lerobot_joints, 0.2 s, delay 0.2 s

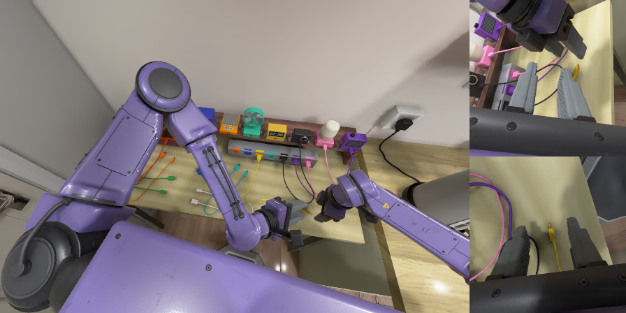R joints 46 66 112 130 33 104 128, 366 -221 59, 1 0 -100, -99 16 -1, 48. L joints 106 2 53 136 -21 82 44, 313 -122 159, 57 -69 -44, -67 -10 -73, 28. Torso joints 827. Base. Head 16 57. Camera 117 19 679, 52 15 -84, 28 -96 0
{"right_j1.pos": 46.4, "right_j2.pos": 66.3, "right_j3.pos": 111.8, "right_j4.pos": 129.9, "right_j5.pos": 32.5, "right_j6.pos": 103.7, "right_j7.pos": 127.9, "right_grip.pos": 51, "left_j1.pos": 106.2, "left_j2.pos": 2.2, "left_j3.pos": 53.0, "left_j4.pos": 135.8, "left_j5.pos": -21.5, "left_j6.pos": 82.5, "left_j7.pos": 43.7, "left_grip.pos": 30, "t1.pos": 826.6, "forward.pos": 0.0, "left.pos": 0.0, "turn_left.pos": 0.0, "pan.pos": 16.0, "tilt.pos": 57.2}

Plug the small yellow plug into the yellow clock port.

{"right_j1.pos": 45.1, "right_j2.pos": 65.7, "right_j3.pos": 110.7, "right_j4.pos": 128.9, "right_j5.pos": 31.5, "right_j6.pos": 101.7, "right_j7.pos": 128.3, "right_grip.pos": 22, "left_j1.pos": 106.2, "left_j2.pos": 2.2, "left_j3.pos": 53.0, "left_j4.pos": 135.7, "left_j5.pos": -21.4, "left_j6.pos": 82.4, "left_j7.pos": 43.7, "left_grip.pos": 30, "t1.pos": 826.6, "forward.pos": 0.2, "left.pos": 0.0, "turn_left.pos": 0.0, "pan.pos": 16.0, "tilt.pos": 57.2}
